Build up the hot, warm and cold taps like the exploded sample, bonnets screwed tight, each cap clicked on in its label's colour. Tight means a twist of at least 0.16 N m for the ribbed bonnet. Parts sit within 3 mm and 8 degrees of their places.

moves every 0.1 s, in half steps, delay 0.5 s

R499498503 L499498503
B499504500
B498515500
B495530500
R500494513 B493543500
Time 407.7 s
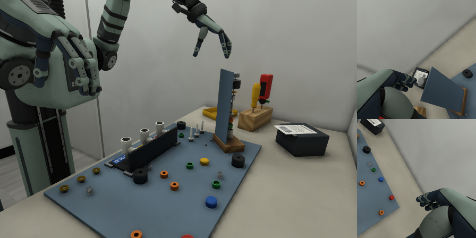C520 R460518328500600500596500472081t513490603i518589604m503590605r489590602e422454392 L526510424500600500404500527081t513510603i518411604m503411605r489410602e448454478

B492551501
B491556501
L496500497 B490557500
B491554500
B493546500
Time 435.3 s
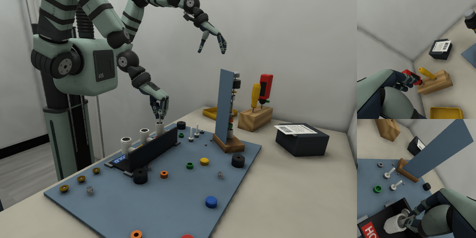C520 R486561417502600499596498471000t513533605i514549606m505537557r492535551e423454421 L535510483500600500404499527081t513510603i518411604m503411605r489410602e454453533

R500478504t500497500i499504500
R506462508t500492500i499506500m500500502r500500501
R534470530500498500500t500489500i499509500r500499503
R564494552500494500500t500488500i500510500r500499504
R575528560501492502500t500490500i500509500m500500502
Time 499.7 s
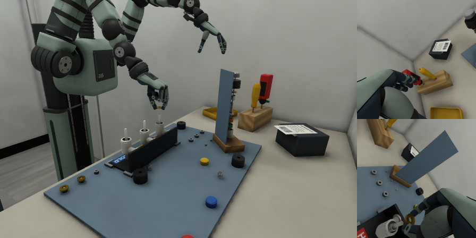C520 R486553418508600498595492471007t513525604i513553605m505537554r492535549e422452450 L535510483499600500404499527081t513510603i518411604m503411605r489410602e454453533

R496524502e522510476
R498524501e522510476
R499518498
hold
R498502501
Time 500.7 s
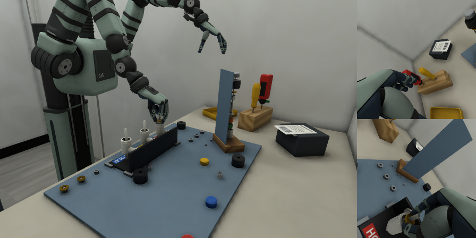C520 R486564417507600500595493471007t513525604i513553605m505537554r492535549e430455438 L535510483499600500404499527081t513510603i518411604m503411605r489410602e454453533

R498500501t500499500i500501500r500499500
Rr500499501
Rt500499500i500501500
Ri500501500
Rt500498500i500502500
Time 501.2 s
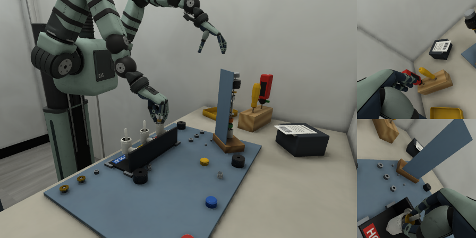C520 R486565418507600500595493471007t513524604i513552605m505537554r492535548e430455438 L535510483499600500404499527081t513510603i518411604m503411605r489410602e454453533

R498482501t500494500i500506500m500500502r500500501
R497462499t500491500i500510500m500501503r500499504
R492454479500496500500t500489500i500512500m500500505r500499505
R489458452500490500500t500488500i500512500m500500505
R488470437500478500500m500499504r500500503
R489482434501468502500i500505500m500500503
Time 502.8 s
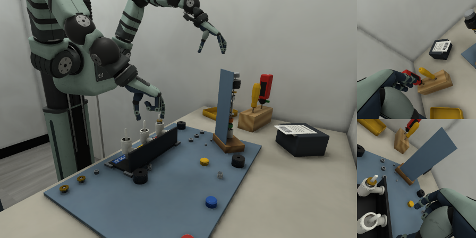C520 R482552390504600502599495516036t512506605i513573605m505537562r492534555e412455406 L535510483500600500404500527081t513510603i518411604m503411605r489410602e454453533

R492542460496464502500
R494550469498466501500
R495556480498466501500
R497558488498468501500
R497554495497478499500
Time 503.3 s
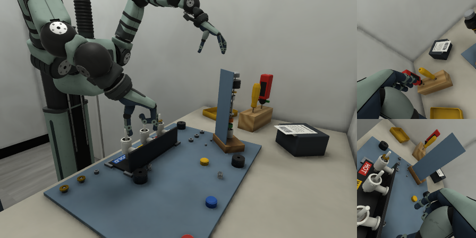C520 R479557373502600502587498549036t512506605i513573605m505537562r492534555e413465391 L535510483500600500404500527081t513510603i518411604m503411605r489410602e454453533

R497548499
R498528501
R498508501
hold
hold
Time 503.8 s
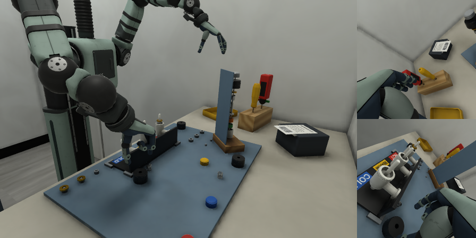C520 R478573366500600500567500574036t512506605i513573605m505537562r492534555e422483380 L535510483500600500404499527081t513510603i518411604m503411605r489410602e454453533

hold
hold
R500498504
hold
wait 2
R499508503t500503500i500498500
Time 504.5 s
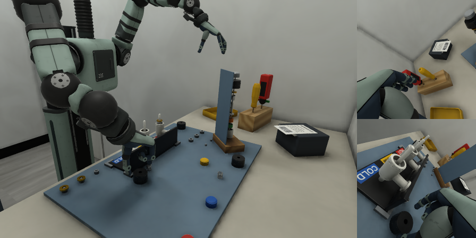C520 R478577365500600500567500575036t512506605i513573605m505537562r492534555e423485379 L535510483500600500404499527081t513510603i518411604m503411605r489410602e454453533

R499520503t500507500i500494500
R498522501t500510500i500491500
R498516501500500500500t500501500i500499500
R499508503t500505499i500495499m500500499r500500499
Rt500499500i500498500m499500500r499500500
Rt500503500i500495500
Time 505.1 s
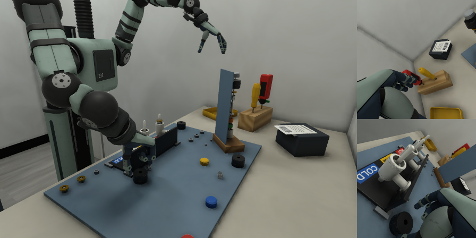C520 R478578366500600500567500575035t512507605i513572605m505537562r492534555e424486379 L535510483500600500404499527081t513510603i518411604m503411605r489410602e454453533

Rt500501500i500499500r500500501
Rt501507499i501494499m500500499r500500499
Rt500502500i500498500m501500500r501500500
Rt500502500i500498500
R499494503t500506499i500494499m500500499r500500499
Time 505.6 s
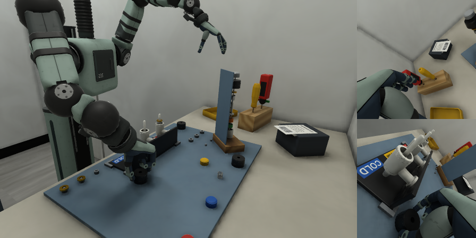C520 R478582366500600500566500575023t512514604i513564605m505537562r492534555e425488378 L535510483500600500404499527081t513510603i518411604m503411605r489410602e454453533

R499476503t501510498i501489498m500500497r500500497
R497456504500498500500t501511498
R498438505500490500500t501511498i501489498m500500497r500500498
R500428509500480500500i501489498m500500497r500500498
R502428513498470501500r500500498
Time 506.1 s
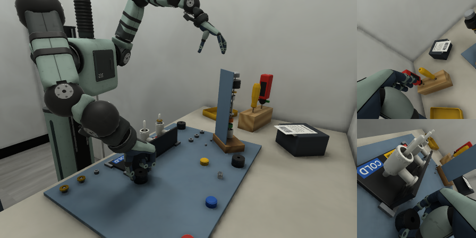C520 R478582366500600500567500575021t513516604i513562605m505537562r492534555e425488378 L535510483500600500404499527081t513510603i518411604m503411605r489410602e454453533

R501436517498466501500m500500497r500500498
R502440523500464500500
R503442530500464500500i501490498m500500498r500500498
R503450539500464500500
R504456547500464500500t500510498m500501498r500501498
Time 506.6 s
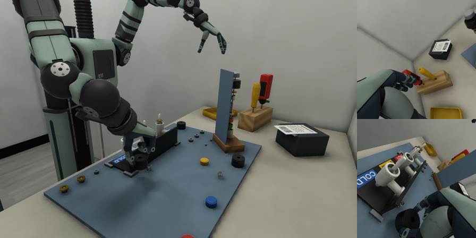C520 R478570366500600500561500580019t513517604i513561605m505537558r492534552e422482380 L535510483500600500404499527081t513510603i518411604m503411605r489410602e454453533

R508464554500464500500i501491498
R509474560500464500500
R508484563500464500500r500501499
R508488563500464500500
R508494563500464500500
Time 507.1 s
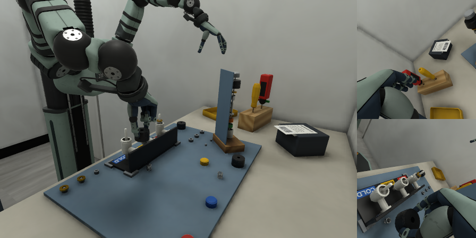C520 R479554373500600500531500595019t513517604i513561605m505537554r492534549e422478383 L535510483499600500404499527081t513510603i518411604m503411605r489410602e454453533

R508498565500466500500
R508502565500466500500
R508504565500464500500
R508504565500464500500
R508506563498466501500
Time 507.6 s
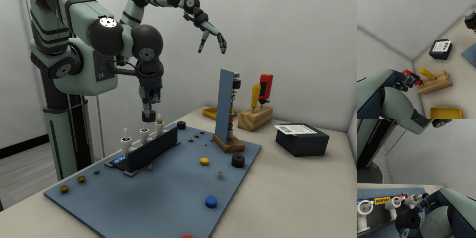C520 R482548389500600500497500600019t512517604i513561605m505538553r492535547e428475389 L535510483499600500404499527081t513510603i518411604m503411605r489410602e454453533

R507508561500472500500
R507508557500482500500
R504510542500492500500
R501508526
R499504512
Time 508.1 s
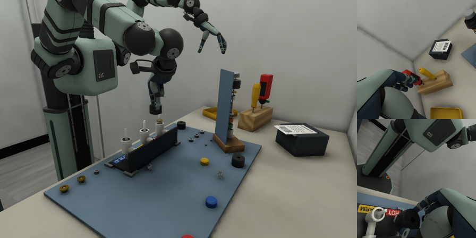C520 R485549406500600500464500593019t512517604i513561605m505538553r492535547e437474398 L535510483500600500404499527081t513510603i518411604m503411605r489410602e454453533

hold
hold
hold
hold
R496500502
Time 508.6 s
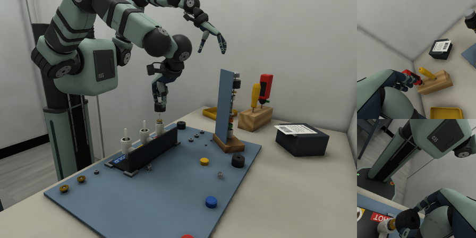C520 R487552419500600500450500587019t512517604i513561605m505538553r492535547e442474407 L535510483499600500404499527081t513510603i518411604m503411605r489410602e453453533

hold
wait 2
R496512502
R494526501
R495528503503500501500
R496524502
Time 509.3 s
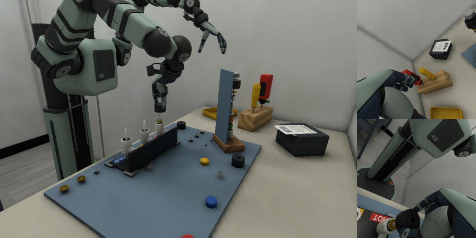C520 R486552419500600500450500587019t512517604i513561605m505538553r492535547e442474407 L535510483499600500404499527081t513510603i518411604m503411605r489410602e454453533

R498518501
R498516501
R498514501
R498514501
R498514501
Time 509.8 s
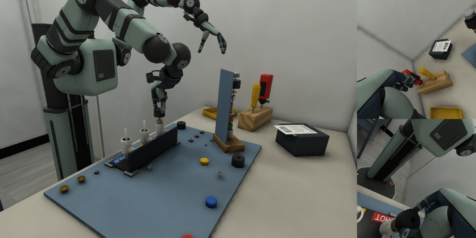C520 R486557419500600501450499587019t512517604i513561605m505538553r492535547e444475408 L535510483499600500404499527081t513510603i518411604m503411605r489410602e454453533

R498514501
R499510503
R497504504
R496500502
hold
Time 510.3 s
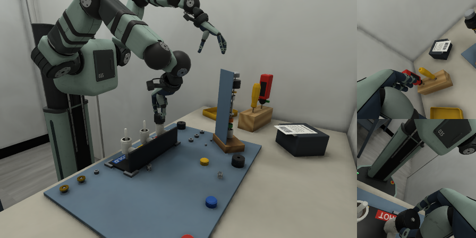C520 R486561418500600501450499587019t512517604i513561605m505538553r492535547e447478408 L535510483500600500404499527081t513510603i518411604m503411605r489410602e454453533

hold
R499498503497500499500
R499498503497508499500t501509499i501492499r499501500
R499498503499546498500t501508499
R499498503500586500500i501493499
R498498501500604500500t501508499e451452490
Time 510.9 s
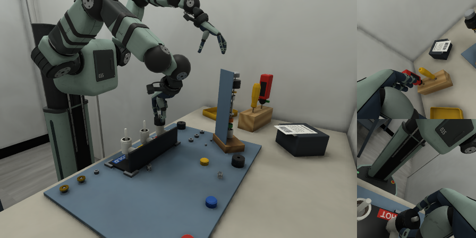C520 R486563418500600501450499587019t512517604i513561605m505538553r492535547e448479409 L535510483499600500404499527081t513510603i518411604m503411605r489410602e454453533

R498500501502608499500
R498500501499608498500m500500501
R499498503500608500500t501507499r500500501
R499498503500610500500
R498500501500608500500
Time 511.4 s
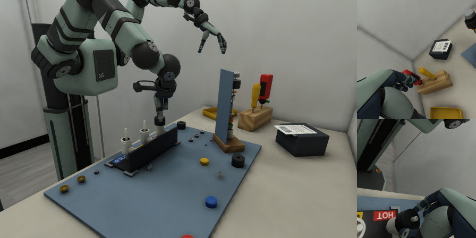C520 R486563418500600500492500600020t512517604i513561605m505538553r491536547e444474409 L535510483499600500404499527081t513510603i518411604m503411605r489410602e454453533

R498500501500608500500
R498498501498608501500t503507499i500493499
R499500503498604501500e504484611
R499500503498598501500e502494588
R498500501500598500500t502506499e506502564
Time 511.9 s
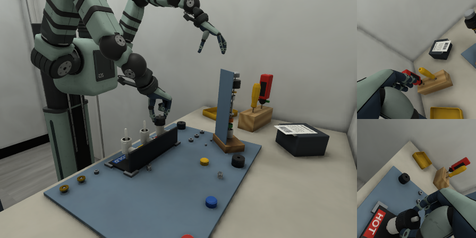C520 R486563418500600500581500558020t511517604i513561605m505538554r491536548e430460413 L535510483499600500404499527081t513510603i518411604m503411605r489410602e454453533

R498500501499598498500e518510542
R501500502498602501500e531520519
R501500502498606501500e546530503
R499500503500610500500e554536501
R498500501500610500500
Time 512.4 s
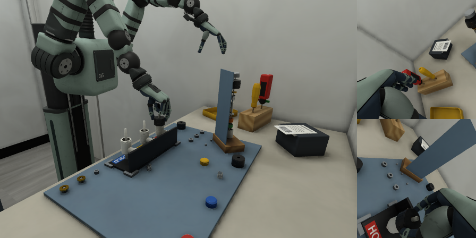C520 R486563418500600501590500457020t513517604i513562605m505538554r491536548e428454439 L535510484499600500404499527081t513510603i518411604m503411605r489410602e454453533

R498500501500610500500
R497500504500610500500
R497500504502610499500
R499500503502608499500
R498500501503608501500
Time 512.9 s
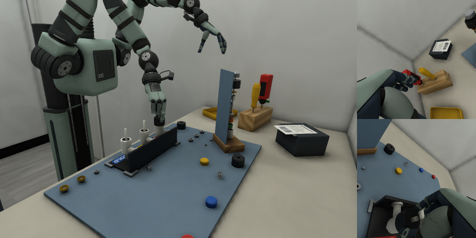C520 R486563418500600500524500403020t513517604i513561605m505538554r491536548e436459441 L535510483500600500404499527081t513510603i518411604m503411605r489410602e454453533

R496500502503608501500
R498500501500584500500
R498500501500540500500
hold
hold
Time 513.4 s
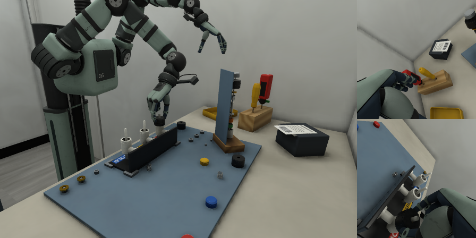C520 R486564418501600500429500430020t513517604i513561605m505538554r491536548e449472442 L535510483500600500404500527081t513510603i518411604m503411605r489410602e454453533

hold
R498498501t500503500i501496500
Rt499500500i500499500
Rt500499500i500501500
R496498502
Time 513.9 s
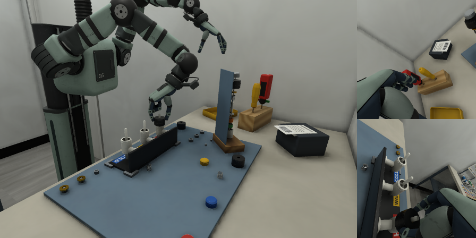C520 R486564418500600499404500471020t513517604i513561605m505538554r491536548e455480437 L535510483500600500404500527081t513510603i518411604m503411605r489410602e453453533

Rt500499500i500501500
R497498499500494500500t500499500i500501500
R497498499500456500500t500496500i500504500
R496498502500414500500i500503500
R496498502500394500500m500499504r500499503
R496498502499392498500m500499506r500499504e456448529
R497498499499394498500m500499506r500499504e455452512
R497498499500392500500m500500504r501499504e456458487
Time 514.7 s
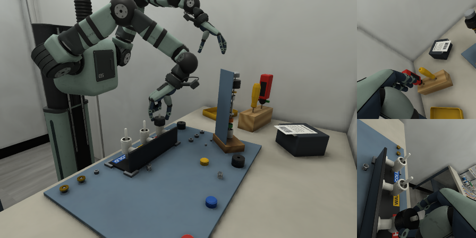C520 R486563418500600500405500469023t513515604i513564606m505538554r491536548e455480437 L535510483499600500404499527081t513510603i518411604m503411605r489410602e453453533

R499500498500392500500m500500503r501499504
R500500500499392498500
R498498501499392498500
R498496501502394499500
R500498500502396499500
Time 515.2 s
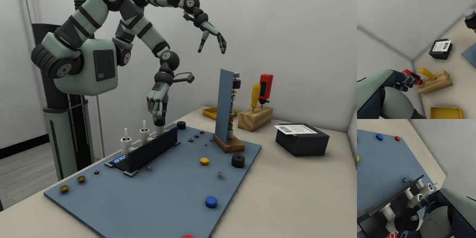C520 R486563418500600500468500405027t513512604i513566606m505537559r491535551e445467443 L535510484499600500404499527081t513510603i518411604m503411605r489410602e454453533

R499500498501402497500
R499500498499406498500
R499498498500406500500
R497498499500406500500
R498498501499400498500
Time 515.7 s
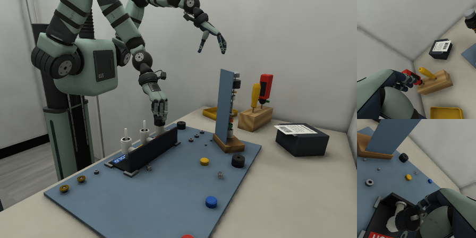C520 R486563419499600500564501424027t513512604i513566606m505537562r492534555e432457433 L535510484499600500404499527081t513510603i518411604m503411605r489410602e454453533

R500498500499396498500
R500500500499392498500
R499500503499392498500
R499498503500390500500
R496498502500390500500
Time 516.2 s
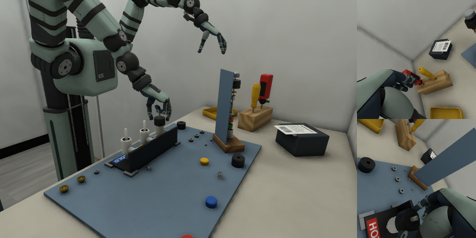C520 R486563418499600500600501502027t513512604i513566606m505537562r492534555e418460401 L535510483499600500404499527081t513510603i518411604m503411605r489410602e454453533

R496500502500392500500
R497500504498392501500
R497498504498392501500
R497498504500406500500
R497498504500446500500
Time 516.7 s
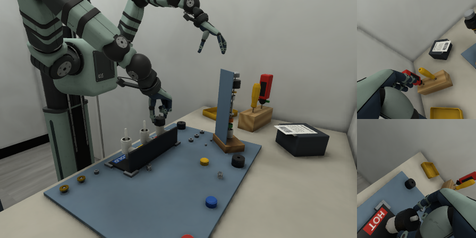C520 R486563418500600500551500586027t513512604i513566606m505537562r492534555e420470390 L535510483500600500404500527081t513510603i518411604m503411605r489410602e454453533

hold
hold
hold
hold
hold
